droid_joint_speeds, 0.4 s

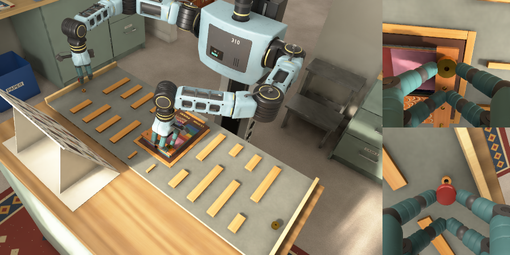R joints 108 72 -109 85 95 -88 128, 486 -451 81, 0 0 -100, -43 -90 0, 18, tips 18 -17 131, 19 17 131, -19 6 127, -19 -6 127. L joints 89 17 -89 75 -91 91 63, 527 41 65, 0 0 -100, 100 8 0, 17, tips 18 17 130, 19 -16 131, -19 -6 127, -19 6 127. Torso joints 655. Base. Camera 1045 509 862, -58 -40 -71, -62 78 6

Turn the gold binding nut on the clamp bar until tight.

[0.00, 0.00, 0.00, 0.00, 0.00, 0.00, 0.00, 0.97, 0.000, 0.000, 0.000, 0.000, 0.000, 0.000, 0.000, 0.000, 0.000, 0.000, 0.000, 0.000, 0.00, 0.16, 0.00, 0.27, 0.00, 0.00, -2.08, 0.98, 0.000, 0.000, 0.000, 0.000, 0.000, 0.000, 0.000, 0.000, 0.000, 0.000, 0.000, 0.000, 0.000, 0.000, 0.000, 0.000]
